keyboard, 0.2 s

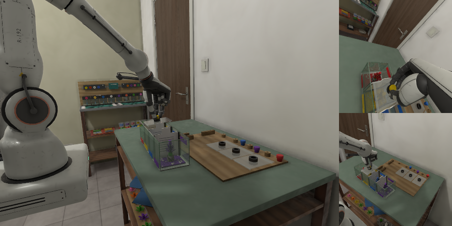R -71 183 905, 8 100 3, 42 -6 91, 12, tips 21 50 176, 35 85 178, 8 82 177, -15 61 79, -31 59 72. Base. Camera 353, -1 19 98, 100 4 0

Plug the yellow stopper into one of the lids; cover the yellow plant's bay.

> f8 x12
